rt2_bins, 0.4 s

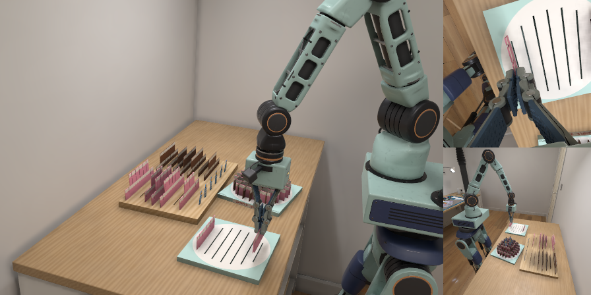R 333 188 95, 0 -1 -100, 100 -8 0, 1. Base. Camera 206 1111 669, 23 -90 -37, -96 -28 6

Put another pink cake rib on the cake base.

0 128 128 115 128 128 128 255 128 128 128
